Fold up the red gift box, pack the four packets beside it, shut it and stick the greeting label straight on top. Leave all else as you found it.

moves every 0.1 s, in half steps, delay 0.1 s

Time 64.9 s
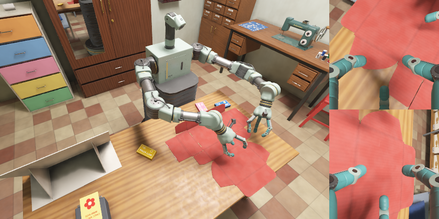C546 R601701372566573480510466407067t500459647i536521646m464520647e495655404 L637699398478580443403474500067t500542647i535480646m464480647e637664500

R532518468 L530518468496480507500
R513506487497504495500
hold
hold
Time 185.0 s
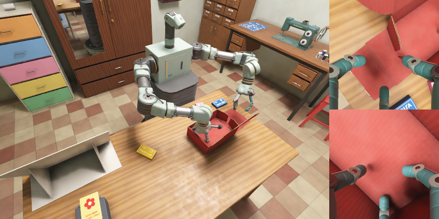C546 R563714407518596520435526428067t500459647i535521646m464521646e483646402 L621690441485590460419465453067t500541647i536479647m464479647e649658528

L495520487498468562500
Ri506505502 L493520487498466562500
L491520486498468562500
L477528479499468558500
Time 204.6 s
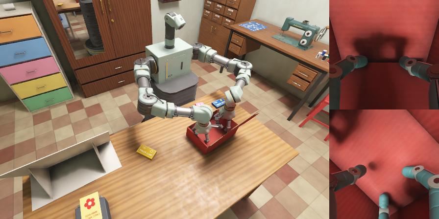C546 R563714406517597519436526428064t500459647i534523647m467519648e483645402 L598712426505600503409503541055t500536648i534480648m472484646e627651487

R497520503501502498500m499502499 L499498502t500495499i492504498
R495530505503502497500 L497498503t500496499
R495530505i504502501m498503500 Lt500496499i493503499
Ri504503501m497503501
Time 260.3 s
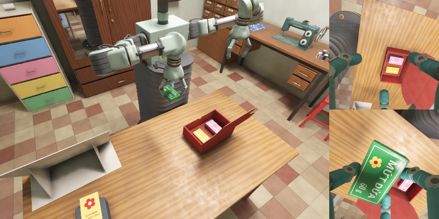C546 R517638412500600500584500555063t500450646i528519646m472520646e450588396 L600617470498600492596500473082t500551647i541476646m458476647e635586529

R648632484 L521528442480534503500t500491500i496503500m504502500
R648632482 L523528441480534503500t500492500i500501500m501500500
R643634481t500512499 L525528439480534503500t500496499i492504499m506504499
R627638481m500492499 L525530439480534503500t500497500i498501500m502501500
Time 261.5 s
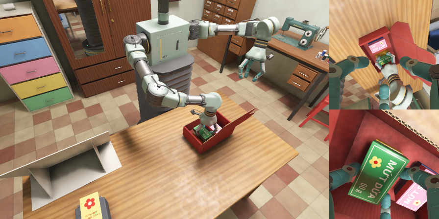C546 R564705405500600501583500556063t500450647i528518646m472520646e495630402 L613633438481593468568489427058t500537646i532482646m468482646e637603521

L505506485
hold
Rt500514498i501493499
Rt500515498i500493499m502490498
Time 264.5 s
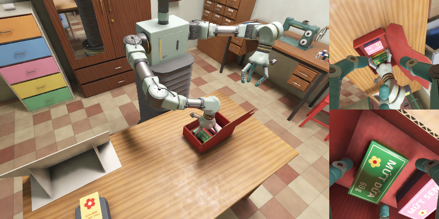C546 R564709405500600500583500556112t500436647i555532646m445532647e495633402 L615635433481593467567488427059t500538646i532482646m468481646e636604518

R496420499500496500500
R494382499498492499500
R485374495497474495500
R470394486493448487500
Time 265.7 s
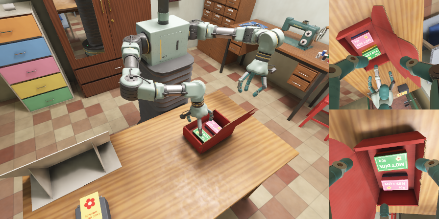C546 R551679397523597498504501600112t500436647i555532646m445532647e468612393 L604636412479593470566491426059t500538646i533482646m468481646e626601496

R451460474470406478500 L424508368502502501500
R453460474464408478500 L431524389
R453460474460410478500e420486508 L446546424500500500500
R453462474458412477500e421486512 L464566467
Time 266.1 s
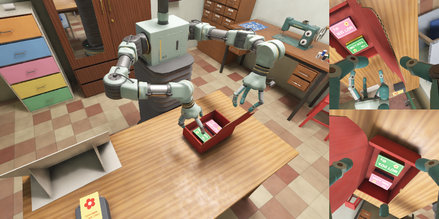C546 R543672391535593500453518586112t500436647i555532646m445532647e452610393 L592637389477594473565494425059t500538646i533482646m468481646e606598474

R453462474458412477500e417494515 L480576501
R455462475458412477500e420504517 L490576519498500500500
R454458472460414476500e426504519 L494556520e521546510
R448456469462420478500 L495532513
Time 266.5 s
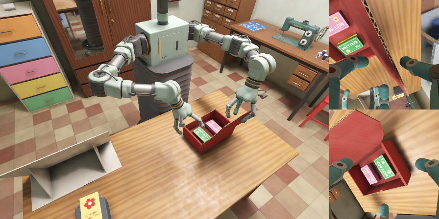C546 R536666387548588500422543546112t500436647i555532646m445532647e438609395 L587649385478594473566494425059t500538646i533482646m468481646e603606471

R443458466471438482500
R445454468481462490500
R459460473491482496500
R476476487
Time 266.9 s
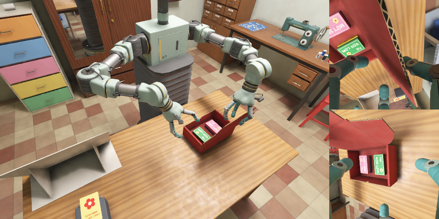C546 R527659381557582505418556506112t500436647i555532646m445532647e427608398 L586654386478594473566494425059t500538646i533482646m468481646e605609472

hold
hold
hold
hold
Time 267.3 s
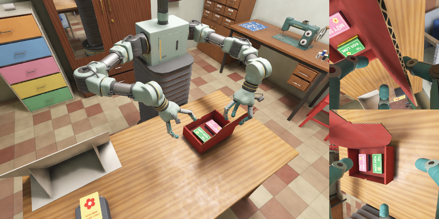C546 R525656379556582506417556503112t500436647i555532646m445532647e425607399 L587654386477594473566494425059t500538646i533482646m468481646e605609472

hold
hold
R501496506
R503496505 L502498508
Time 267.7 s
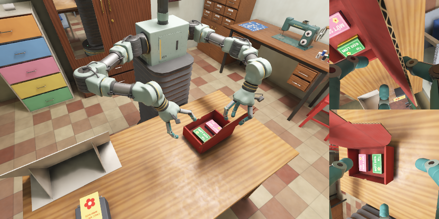C546 R524657379556582506417556503112t500436647i555532646m445532647e425607399 L586654386477594473566494425059t500538646i533482646m468481646e605609472

hold
hold
hold
hold
R505498503t500507500i493496500m506496500 L492490518493502496500t500493500i494503500m506504500
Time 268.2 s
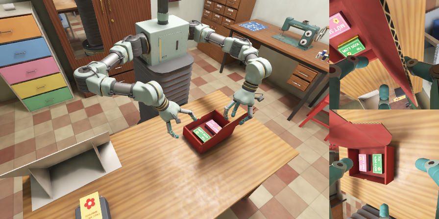C546 R525656379556582506417556503112t500436647i555532646m445532647e425607399 L587654386477594473566494425059t500538646i533482646m468481646e606609472

R508498500t500512500i489493500m510494500 L485486534488502491500t500489500i490505500m510506500
R512498499i489493500m510494500 L475486551480504486500t500489500i490505500m510506500
R514496499t500507500i489493500m510494500 L469490561476504485500t500498500i499501500m501500500
R514496499t500504500i489494500m510494500 L463496564474504484500t500493498i491505497m509505497
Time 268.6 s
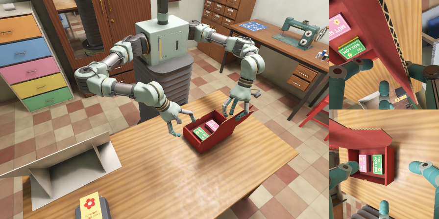C546 R526657378556582506417556503090t500447647i545526646m454527647e426607399 L584652391482592466564485425039t500527646i524486646m476487647e611610477

R514496497t500504500i489494500m510494500 L462500564474504484500t500485494i481511491m519511491
R514496497t500506500i490494500m510494500 L461504562476504483500t500476488i471517482m529517482
R513498495t500511500i490494500m511494500 L461508562476504483500t500480490i477513485m523513485
R513498495t500512500i490494500m511494500 L461512562475504481500t500488495i489507494m512507494
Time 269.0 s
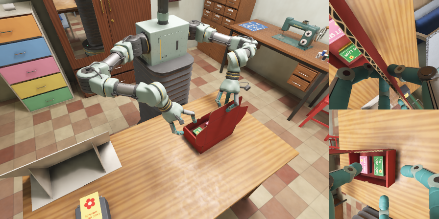C546 R528656377556582506417556503067t500453647i533519646m466520647e428607398 L578652400491588453560467427001t500513640i506497637m494497637e620613486

R516498496t500512500i490494500m511494500 L461516562475504481500t500512507i514491510m486492509
R516496496t500512500i494497500m510494500 L463520562475504481500t500514508i515492510m485492509
R514496497t500512500i496498500m505497500 L465526560476504483500t500515507i514492507
R513496495t500504500m502499499 L467526553478504485500
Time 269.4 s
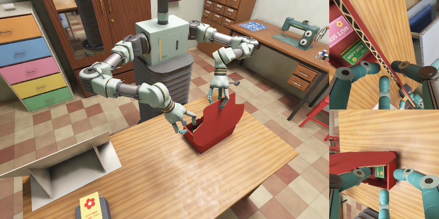C546 R531656376556582506417556503040t500469647i523513646m478513647e431607397 L572655409499581441554451432025t500525648i516491646m484491645e623616491

R514498497t500507497i489493496m511494495 L472522546480502486500t500502500i502499501m498498501
R516498496t500504500i498499500m501499500 L481514531m500499500
R514498497t500506499i494497498m506496498 L491504514t500497498
R514496497t500512496i488493494m512493494 L506494492505500503500t500495498
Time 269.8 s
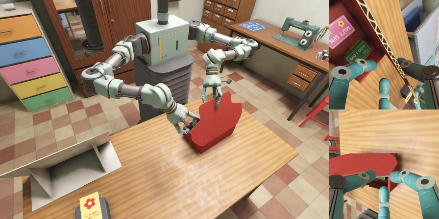C546 R533657375556582506417556503026t500476646i517510645m483510645e433607396 L568659416504574433549440437035t500530649i520489647m480489647e624619493

R514496497t500501500i500500501m500500501 L519484475514500509500t500494498
R516496496t500497502i506503503m493504503 L528476461522500515500t500494498
R515498494 L534470453525498519500t500494498
R513498495 L535470449527498518500t500495498
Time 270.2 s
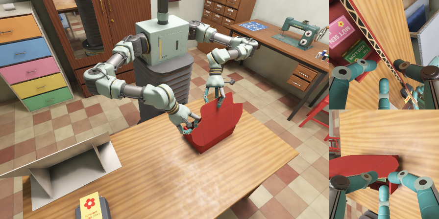C546 R535656374556582506417556503023t500479646i516509646m484509646e435607396 L570657411500579439552448432031t500525647i520489647m480488647e624618492

R514498497 L534462451525498519500
R514496497 L521436468520500514500t500497499
R514496497 L514406489
R514496499 L520394516502510501500
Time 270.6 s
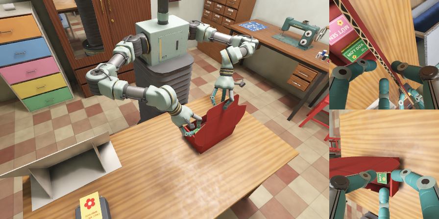C546 R538657373556582506417556503029t500477647i519511647m480511647e438607395 L575650404492587451557463427029t500521646i520489647m480488647e622613489

R512496499 L539402534497520495500t500501501
R512496499 L575436548493534489500
R512496499 L601468555490544484500t500502501
L620494558488550482500
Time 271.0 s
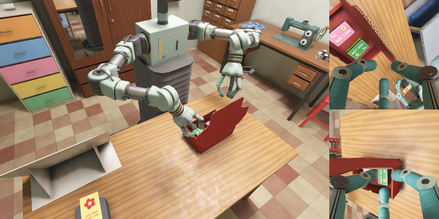C546 R539656372557582506418556503029t500477647i519511647m480511647e440607394 L582636409489586451546460421029t500522646i520489647m480488647e625603493

L625502559488552482500
L625504559488554482500
L620504558487554480500
L608520551487554480500
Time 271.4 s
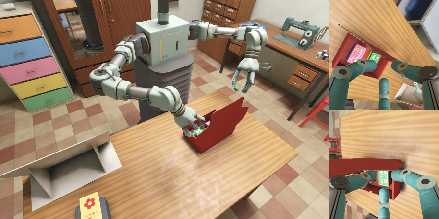C546 R541656372556582506417556503029t500477647i519511647m480511647e441607394 L603636418483584449517451414030t500523647i520489647m480488647e634606511

L592542542487552480500
L563572524488548482500
L535594510490542484500
L515592501491534488500
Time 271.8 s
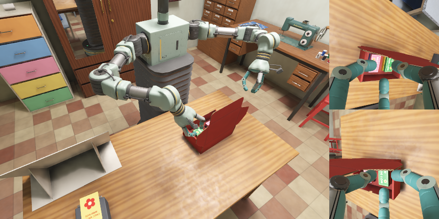C546 R540656372556582506417556503029t500477647i519511647m480511647e441607394 L617644425477583449487445417030t500523647i520489647m480488647e638610523

L504576499494526491500
L500544500497516495500
hold
hold
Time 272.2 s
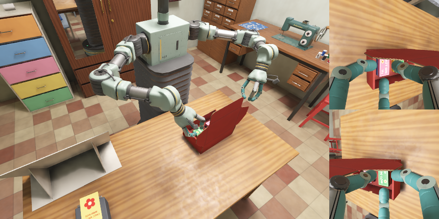C546 R540656372556582506417556503029t500477647i519511647m480511647e441607394 L618656424473582450472444422030t500523647i520489647m480488647e638617524

hold
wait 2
R498498500 L500496500
hold
hold
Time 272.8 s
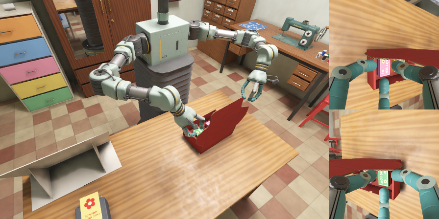C546 R540656372556582506417556503029t500477647i519511647m480511647e441607394 L618656424473583450472444422030t500523647i520489647m480488647e638618524

L498498500
hold
R499498502
hold
R500498500502500500500 L500498500
R506498490509502504500 L507498486507504503500
R515502484516502509500 L510502473512508506500
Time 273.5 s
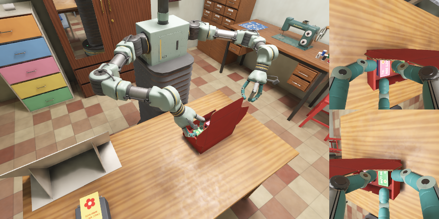C546 R540656371556582506417556503029t500477647i519511647m480511647e441607394 L618656424473583450472444422030t500523647i520489647m480488647e638618523

R528520487517502510500 L502522463512508506500
R537544500 L486548464509506504500
R540564513505502505500 L473566471505500503500
R537566520504504501500 L466566477503494503500
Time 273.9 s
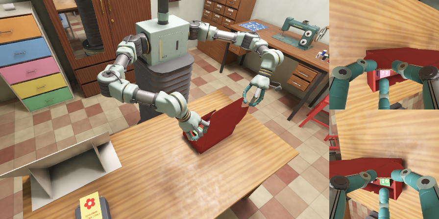C546 R545661370552584513415552509030t500477647i519511647m480511647e449608393 L618661418469585457470448420030t500523647i520489647m480488647e636618515

R525546519513522503500 L475544487509474512500
R513522511526540504500 L484520493515456521500
R503502505535558508500 L496500499521440530500
R499496504541564509500 L497496503524434533500
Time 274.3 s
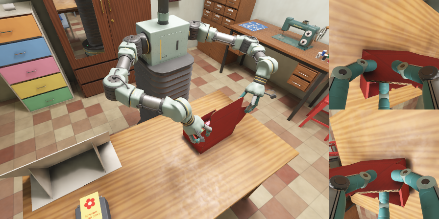C546 R549669372552584513416548525030t500477647i519511647m480511647e453613392 L615669415469585457487451414030t500523647i520489647m480488647e634623512

R496496509543566509500 L494496510525432537500
R493496514543566507500 L490496517525432537500
R487498522545566506500e485500499 L487498522524432540500
R485498526544564504500i500501500 L481498525522434540500i499499499
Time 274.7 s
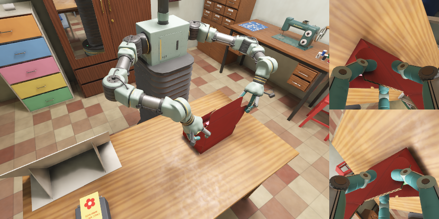C546 R549669373553584514431533564030t500477647i520510647m480512647e453613393 L614668417468584456530465411030t500523647i520489647m480488647e634624513

R487500532546564502500i499502500m500499500 L477500526520434541500m500501500
R494500536545564498500 L472500523518434541500
R498502537544566496500i497504500m501496500 L470502519516434542500
R502502536544566494500m501495499 L466502514512434544500
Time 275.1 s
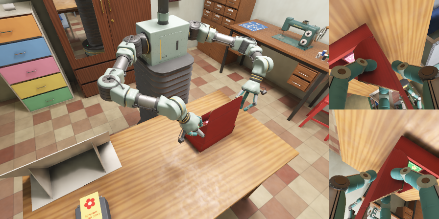C546 R547669378557581514459513590032t500477647i522509647m479515647e448614393 L610669420466581453567486427030t500523647i521489646m480488647e635628518

R506502536545564492500i497505500m501494499 L465502510510434545500i498498500
R510502535547562489500m501494498 L462504505509436547500
R515502531549562489500i496505499m501494498 L463504498509436549500i497496500
R518504527549560489500i496506500 L466506494509440549500i497495501
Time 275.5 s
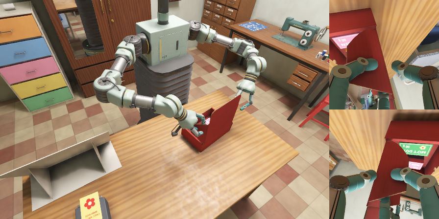C546 R548670383565575512494489599030t500477647i521509647m480512647e442617394 L605669421465576444590510457030t500523647i521492646m480488647e636633523

R517504519543550490500m501496499 L473504490508448543500i497494501
R514502515533538492500m501498500 L480504492506460536500i497493501
R508500508519524495500m500501500 L487502495503476522500i498492501
R503498505508510498500 L491500498500490510500i499491501m502504499
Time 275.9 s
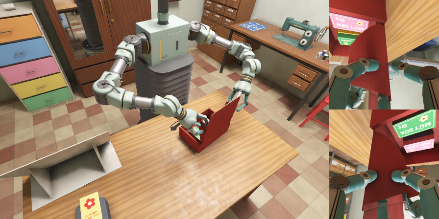C546 R551670386571569509520467592029t500477647i518513646m480508646e440621395 L601670420465570438593533485029t500523647i519493646m479486647e634640525

R496496501494492499500i499503500m501503500 L498498500496508493500i499490502
R491494498480476503500i500502500 L503496503493524479500i500490502m502505499
R486492493464460504500 L510492508490542465500i500490502
R484492491452448505500m500501501 L515490511488554456500i501491501
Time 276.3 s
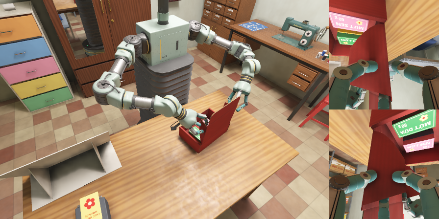C546 R551670386571570510516470594030t500477647i519514646m481511646e440621395 L601670420465570438594529479030t500523647i518489646m479487647e634640525

R483492490446438504500i500499500 L517490510482560451500m503505498
R485492489445436502500 L517490510480564449500
R487492489447434502500 L516492509480566451500m503504498
R489494488447434500500i501499501 L518492508480566451500i500498500m504504498
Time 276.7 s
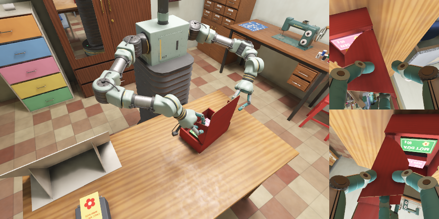C546 R548669384566574512483499599030t500477647i519513646m480512647e441618394 L604669421465575444585500447032t500523647i519483647m479489647e635635524

R489492490447432500500 L516494507479568452500
R488490493449434500500i501499500 L514490509479566454500i499500500
R476466502459446499500 L512466524483554463500i500504500m504501498
R461442511469462501500 L509440539488536474500i501506500
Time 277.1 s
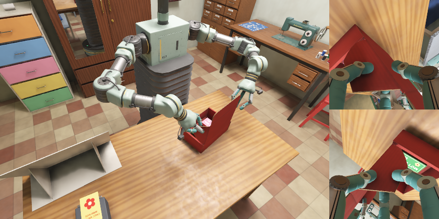C546 R546669382561578514448527581030t500477647i520512647m481512647e442616394 L607669422465578449555473421031t500523647i519482647m480491646e636630523

R455424517484480500500e465454508 L503424549492520485500
R455428521 L499428548m501499500
R471450515 L496450534m499498501
Li500501500m498498502
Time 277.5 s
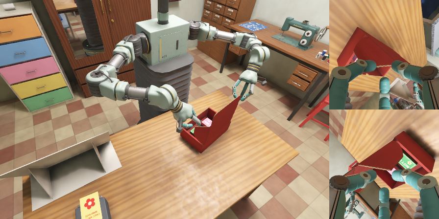C546 R539658384560579513438535571030t500477647i520512647m481512647e437610395 L608658430466579449542465416028t500523647i520488647m483491645e638624527

L499492504m498498501
Lm498499501
hold
hold
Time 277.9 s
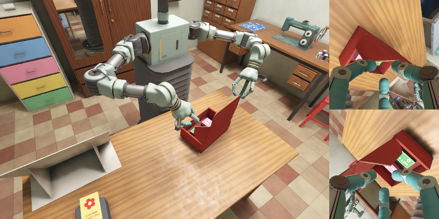C546 R539656384560579513438534571030t500477647i520512647m481512647e435608395 L608656430466579450542465416029t500523647i520488647m481489646e639622529

hold
R497496503
R497496503 L499498504
hold
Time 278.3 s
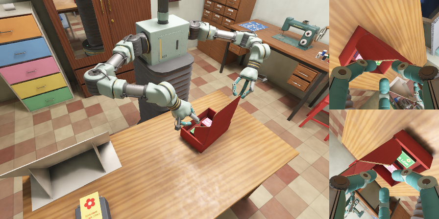C546 R538656384560579513438534571030t500477647i520512647m481512647e435608395 L607656431466579450542465416030t500523647i520488647m480489647e639622529

hold
hold
R503488497497490497500 L499486502496506499500
R509478488494478493500 L499472502491514498500
R518462473491458490500 L500452500483524496500
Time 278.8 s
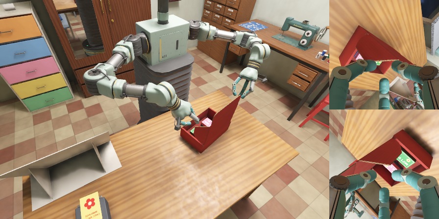C546 R538656384560579514438535570030t500477647i520512647m481512647e435608396 L607656431465579450542465416030t500523647i520488647m480489647e639622529

R524450464491446486500 L500440498478534495500
R532442460489434480500 L497436488472542494500
R538440462488430476500 L492438475470548493500
R552450476485430473500 L484452458467552491500
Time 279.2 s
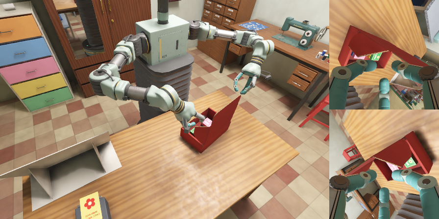C546 R542649379560576526424542550030t500477647i520512647m481512647e443608394 L607647430459575448526455415030t500523647i520488647m480489647e639620529

R566460491483432469500 L477466446467552489500
R575472505480436468500 L476480440469550491500
R575480513483442469500 L476486442473544490500
R563484516486452475500 L481488453478536493500
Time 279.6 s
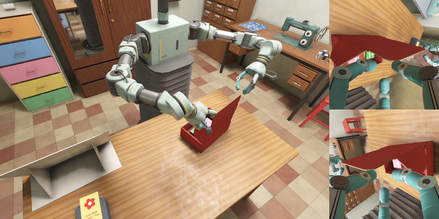C546 R552642376558569544420558514030t500477647i520512647m481512647e461607393 L604641422448568449499439421030t500523647i520488647m480489647e637620521

R549488515489466480500 L484490467482526494500
R527492510493480487500
hold
L496496501
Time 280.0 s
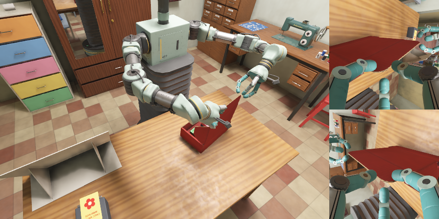C546 R561640378555565553427568492030t500477647i520512647m481512647e475607394 L602640415441564451483431429030t500523647i520488647m480489647e635620512

hold
hold
hold
hold
R497498505
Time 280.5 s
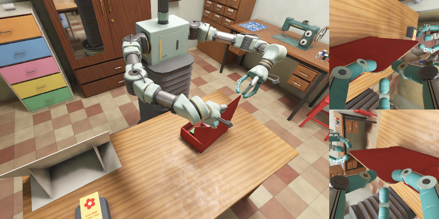C546 R562640378555564553428569491030t500477647i520512647m481512647e476607394 L602640415441564451483431430030t500523647i520488647m480489647e634620512

R497500505 L498498500
hold
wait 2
R510512516 L484514491
R523528530 L468530479
